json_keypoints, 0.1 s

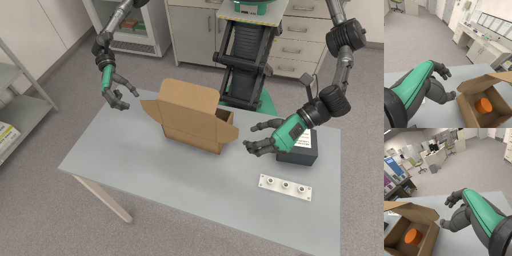R 667 -208 178, 1 81 -59, 100 -1 1, 41, tips 15 19 124, 23 75 125, 6 74 125, -10 40 66, -22 40 59. L 662 210 177, 0 -81 -59, -100 -1 2, 40, tips 15 -19 124, 24 -75 125, 6 -74 125, -10 -40 66, -21 -39 59. Base. Camera 1054 270 747, -50 -32 -80, -43 90 -9
{"right": {"points": [664.7, -305.0, 248.6, 636.3, -207.6, 177.8, 696.8, -208.3, 178.4], "thumb": [14.7, 19.0, 124.4], "index": [23.3, 74.5, 124.9], "middle": [6.4, 74.4, 125.5], "ring": [-10.0, 40.3, 65.9], "little": [-21.6, 39.6, 59.1]}, "left": {"points": [662.5, 307.1, 248.4, 632.0, 210.2, 177.7, 692.1, 210.6, 176.8], "thumb": [14.8, -19.2, 124.2], "index": [24.0, -74.5, 124.9], "middle": [6.3, -74.1, 125.3], "ring": [-9.8, -39.8, 66.2], "little": [-21.5, -38.9, 59.4]}, "base": [0.0, 0.0, 0.000]}

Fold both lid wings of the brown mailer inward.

{"right": {"points": [664.7, -303.7, 247.0, 635.0, -206.5, 176.3, 695.7, -206.6, 176.7], "thumb": [14.7, 19.3, 124.7], "index": [23.4, 75.2, 124.9], "ring": [-10.0, 40.4, 65.7], "little": [-21.4, 39.6, 58.7]}, "left": {"points": [662.3, 307.0, 248.5, 632.0, 210.2, 177.8, 691.8, 210.6, 176.9], "thumb": [15.0, -19.9, 124.4], "middle": [6.0, -75.0, 125.2], "ring": [-9.8, -39.7, 66.2], "little": [-21.3, -38.9, 59.5]}}
